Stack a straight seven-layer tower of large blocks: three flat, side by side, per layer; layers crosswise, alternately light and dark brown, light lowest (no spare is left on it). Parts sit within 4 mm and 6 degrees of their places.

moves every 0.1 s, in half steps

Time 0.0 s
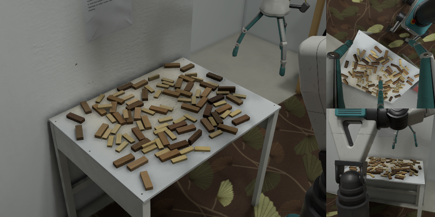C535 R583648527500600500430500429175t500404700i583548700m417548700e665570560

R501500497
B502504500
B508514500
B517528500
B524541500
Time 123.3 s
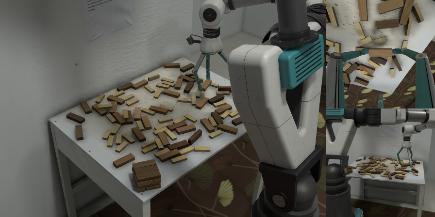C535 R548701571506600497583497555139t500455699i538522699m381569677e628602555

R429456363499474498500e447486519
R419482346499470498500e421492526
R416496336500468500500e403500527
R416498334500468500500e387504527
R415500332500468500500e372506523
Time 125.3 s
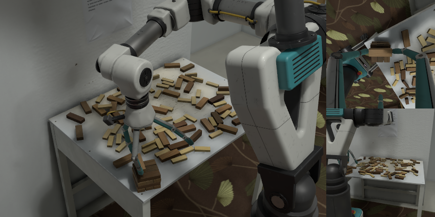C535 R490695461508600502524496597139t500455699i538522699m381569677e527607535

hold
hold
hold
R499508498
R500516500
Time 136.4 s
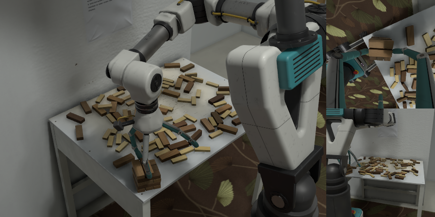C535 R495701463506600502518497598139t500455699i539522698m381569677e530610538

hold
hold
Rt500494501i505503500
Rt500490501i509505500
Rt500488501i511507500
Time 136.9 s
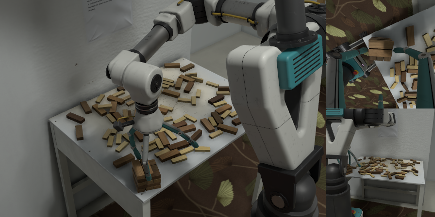C535 R495701463506600502517497598149t500447700i545526698m381569677e530610538

Rt500499500i502501501
Rt500505500i496498501
R499502498502502499500t500506499
Ri497498501
Rt500501500
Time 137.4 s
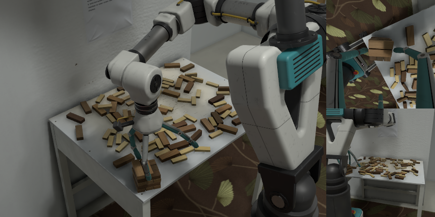C535 R495701463507600502518496598145t500450699i543525699m381569677e530610538

R499500498500500500500
hold
hold
hold
R503482501500502500500
R505466509500506500500
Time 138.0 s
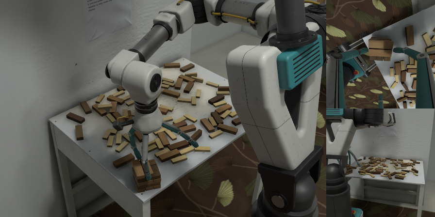C535 R495700463506600502518497598145t500450700i543525700m381569677e530610538

R514460534500520500500
R523470565500538500500
R535484604500560500500
R543494636500576500500
R549498655502588499500
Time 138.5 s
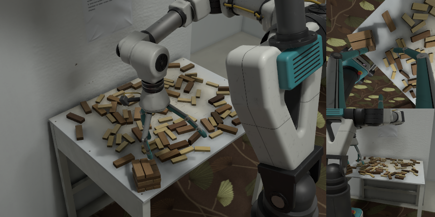C535 R500695480506600500549497587145t500450700i543524700m381569677e544607548

R551500663502592499500e669490573
R550500664501594497500e667488558
R548500665502596499500e664488544
R546502666500596500500e657492531
R544502667502596499500
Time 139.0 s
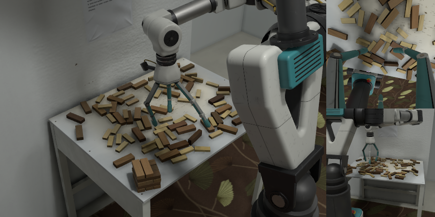C535 R509695513505600495592497539145t500450700i543524700m381569677e577605560

R542502671502594499500
R539502670502594499500
R540506672502594499500
R539512674500594500500
R538522677500594500500e573504493
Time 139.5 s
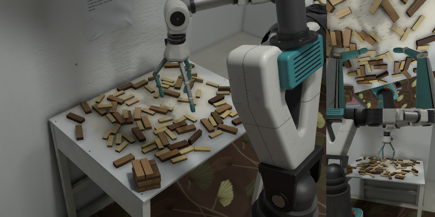C535 R516696547502600492597496476145t500450700i543524700m381569677e600605562

R537528680503594501500e551506493
R538534681502594499500e531508495
R538536681502594499500
R537536680502592499500
R535534672503588501500
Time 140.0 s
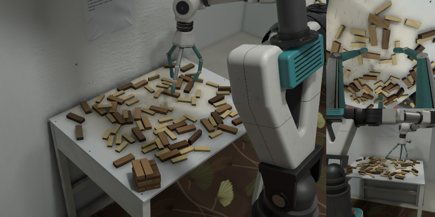C535 R523702583498600492563495423145t500450700i543524700m381569677e607606561

R530528641504572500500
R524520603504552500500
R513510559503530501500
hold
hold
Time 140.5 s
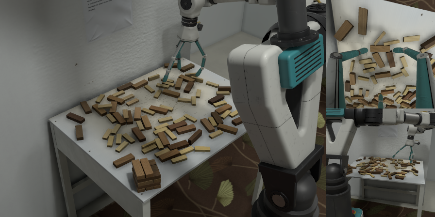C535 R527706600496600494538496408145t500450700i543524700m381569677e605609561

hold
hold
R501500497502500499500
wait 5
R498498496
hold
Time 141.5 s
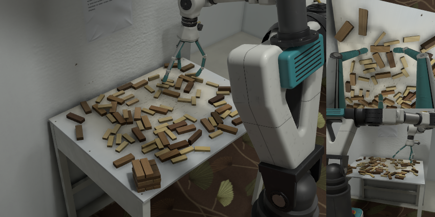C535 R527706600496600494538496407145t500450700i543524700m381569677e605609561

hold
R498510496
R498522496
R500536496
R501542497
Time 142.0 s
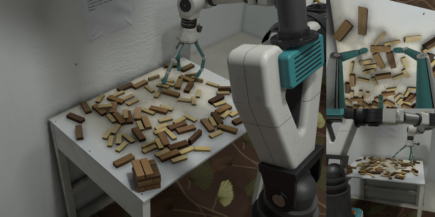C535 R526708600496600494538496408145t500450700i543524700m381569677e604610561

R502538499
R502530499
R499518498
hold
hold
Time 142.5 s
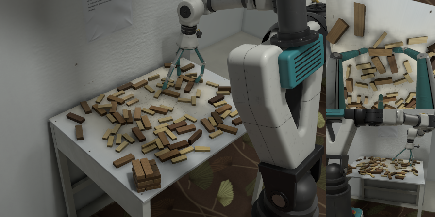C535 R526714600496600494538496407145t500450700i543524700m381569677e603612560

hold
R501500497
hold
Rt500505500i496498500
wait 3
Rt500502500i498498500
Rt500503499i497497499
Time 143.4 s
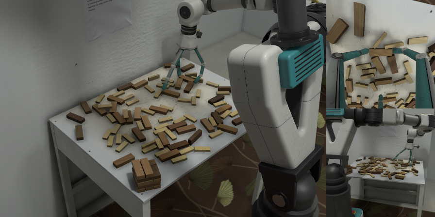C535 R526714600496600494538496407140t500455700i540523700m381569677e603613560

Ri496497499
Ri496496499
Rt500503499i496496500
Ri496495500
Rt500503500
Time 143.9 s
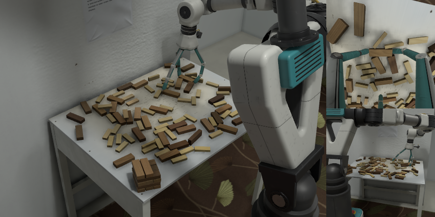C535 R526714600496600494538496407138t500455699i538523699m381569677e603613560

Rt500503501i497494500
hold
hold
R501460497
R499424494
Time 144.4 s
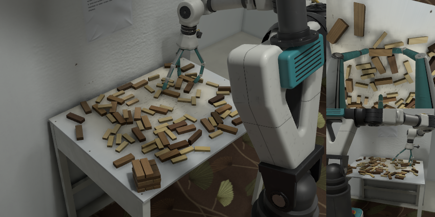C535 R526713600496600494538496407139t500455700i539522700m381569677e603612560

R495394478500492500500e522454502
R494394451500478500500
R487424407499456498500
R480454365500434500500
R475482332499418498500
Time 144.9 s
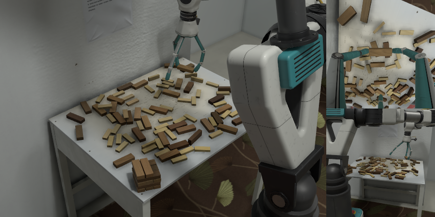C535 R524696589497600494554497416139t500455700i539522700m381569677e609604561

R473494315499408498500
R470498309499404498500e483498502
R470500309498404501500e471496504
R471500311498402501500
R471500311497404499500
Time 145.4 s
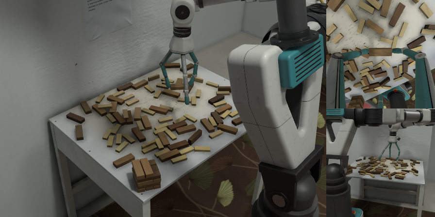C535 R519695552501600494594497465139t500455700i539522700m381569677e605603561

R471500316497404499500
R470500317499404498500
R469500319499404498500e389508501
R467500320500402500500e372506494
R466502323498402501500e360506484
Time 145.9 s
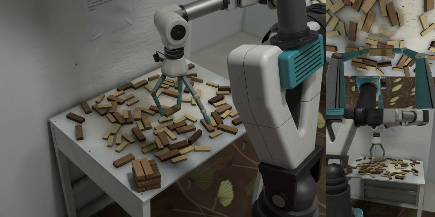C535 R513695517505600496595496530139t500455700i539522700m381569677e586605561

R464502324498402501500
R463502325497404499500
R461500326499404498500
R460500328500406500500
R460500337498412501500e341506420
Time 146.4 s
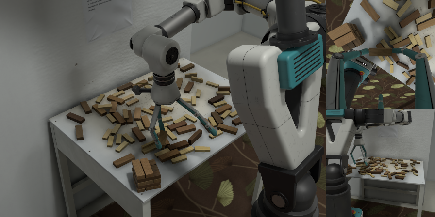C535 R506695483507600500556496583139t500455700i539522700m381569677e552607553

R468500368498428501500e375504428
R476502404498448501500
R486502444498470501500
hold
hold
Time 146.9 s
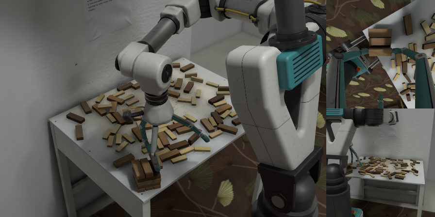C535 R502695464507600502524497597139t500455700i539522700m381569677e534607542

R500500496500498500500
hold
hold
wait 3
R500504500
hold
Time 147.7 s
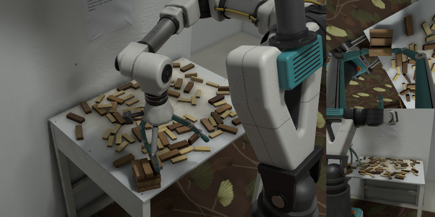C535 R502695464507600502523497597139t500455700i539522700m381569677e534607542

hold
hold
hold
R499508498500502500500
R499516498500504500500
R499524498
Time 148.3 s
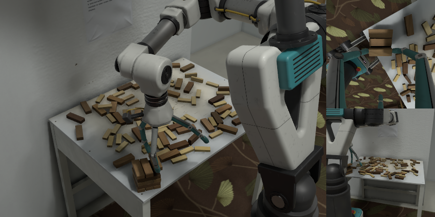C535 R501696464507600502524497597139t500455700i539522700m381569677e534608542

R499528498
R498526496
R496520497
R496512497501502502500
hold
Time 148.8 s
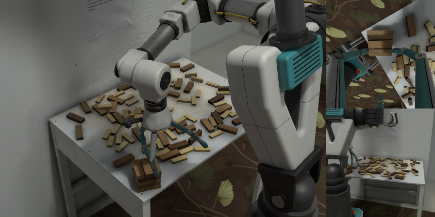C535 R501700464507600502525497597139t500455700i539522700m381569677e534610541

hold
hold
hold
Rt500492500i504502500
Rt500488500i505503500
Rt500486499i506504500
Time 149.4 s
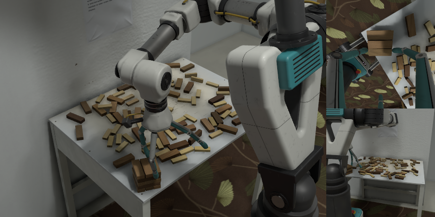C535 R501700464506600502526497597146t500447700i542523700m381569677e534610541

Rt500499500i501502500
Rt500507500i499500500
Rt500508500
Rt500504500
Rt500502500
hold
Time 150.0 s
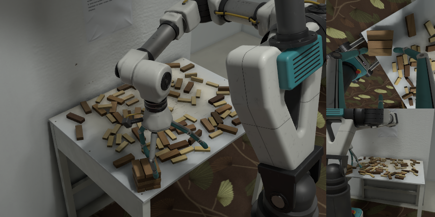C535 R501700464506600502526497597145t500451700i543525700m381569677e534610541

hold
R503482501
R509466504502504499500
R531460524502514499500
R559470546502526499500
R593484575500542500500
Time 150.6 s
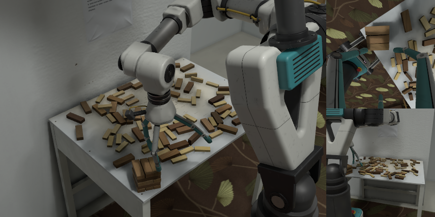C535 R504695467507600502531496595145t500451700i543525700m381569677e538607544

R617492596500554500500e664488586
R634498610500564500500e700488585
R641500615499566498500e726486574
R642502617499568498500e747486554
R640502618499568498500e762486527
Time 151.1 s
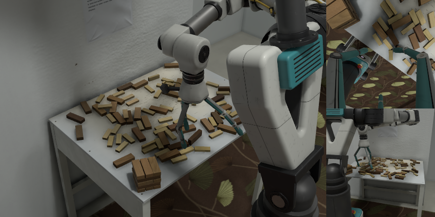C535 R529694489506600498566497575145t500451700i543525700m381569677e576605560

R639504616502568499500e772486499
R639510616501568497500e776488468
R638524617501568497500e767492439
R636536618501568497500
R633546617502566499500
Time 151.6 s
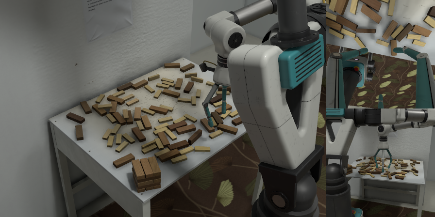C535 R556697512505600495593497537145t500451700i543525700m381569677e628603555

R626550612502562499500
R603544590502550499500
R576534566502536499500
R545522537502522499500
R521512518
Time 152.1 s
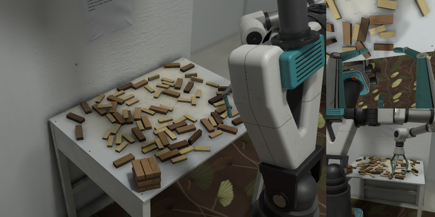C535 R575705529503600493600497506145t500451700i543525700m381569677e656602538

hold
hold
hold
hold
R499510498
R497522499
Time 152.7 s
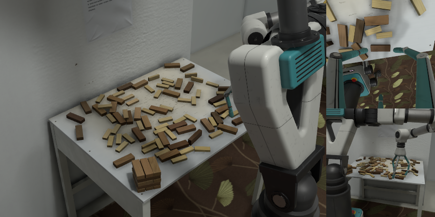C535 R576706530504600494600497504145t500451700i543525700m381569677e657602538

R498536501
R498542501
R500540500
R501532497
R501520497
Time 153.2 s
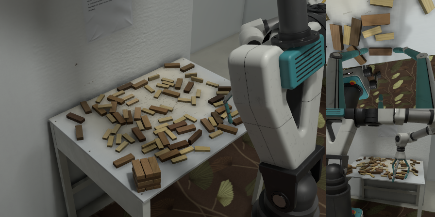C535 R576713531504600494600496504145t500451700i543525700m381569677e654603540

hold
hold
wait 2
Rt500505500i496498500
hold
Rt500503500
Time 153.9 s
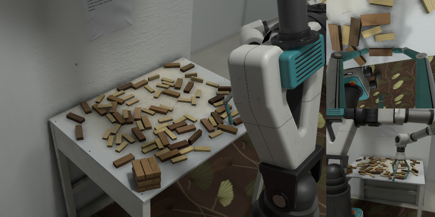C535 R576714531504600494600497504140t500455700i540523700m381569677e653603540

Ri498499500
Rt500501500i497498499
Rt500502500i496497499
Ri496496499
Rt500503500i496496499
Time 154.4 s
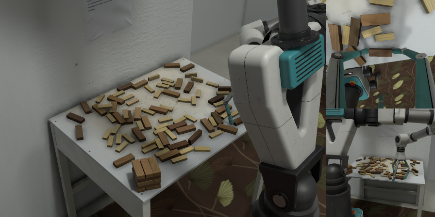C535 R576714531504600494600497504139t500455700i538523699m381569677e653603540

Rt500504499i497496499
Rt500505499i498496500
hold
hold
R485464485
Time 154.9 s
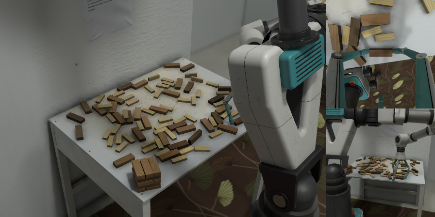C535 R576714531504600494600497504139t500456699i539523699m381569677e653603540

R466426471500502500500
R429390445500506500500
R400382420502508499500e411490563
R376404401502510499500e356490591
R366436390501512497500e309490600
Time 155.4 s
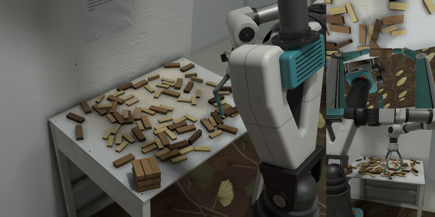C535 R562696520503600494600497500139t500456699i539523699m381569677e642602548

R361468384499512498500
R360486382499514498500
R356496380498514501500
R356500380499514503500e263518519
R354500381499512503500e270518494
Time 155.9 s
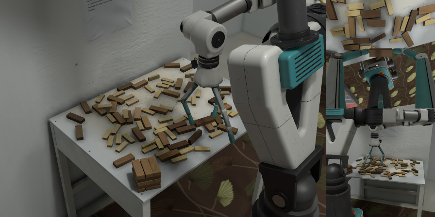C535 R534692498504600494599496491139t500456699i539523699m381569677e595604562

R356502380499512503500e279516473
R356500380498512501500e294520454
R357500382498514501500e309520439
R361500384501514502500e325518428
R369500391501512502500e347516423
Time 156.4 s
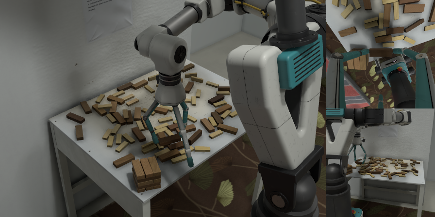C535 R506692475503600494598495482139t500456699i539523699m381569677e552607553

R393500410499510503500e384514433
R421502433
R454502461499504503500
hold
hold
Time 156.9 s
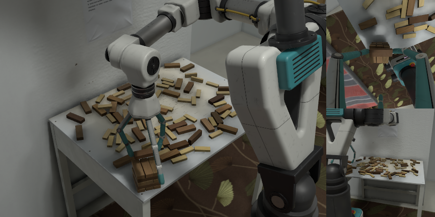C535 R491692462503600493597496478139t500456699i539523699m381569677e535609542

hold
hold
R499508498500502500500
R499516498500504500500
R499524498
R499528498
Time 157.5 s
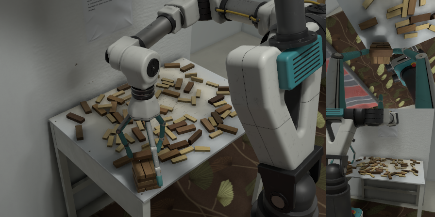C535 R490694462502600493597496476139t500456699i539523699m381569677e535610542

R499526498
R499520498
hold
R501506497
hold
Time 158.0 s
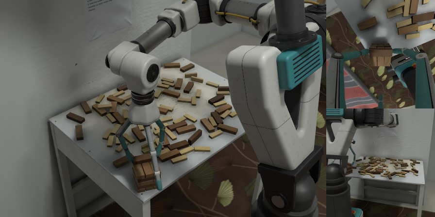C535 R490697462502600493597496476139t500456699i539523699m381569677e535612542

hold
hold
Rt500494500i503502500
Rt500490500i505503500
Rt500488500i506503500
Rt500497500i502501500
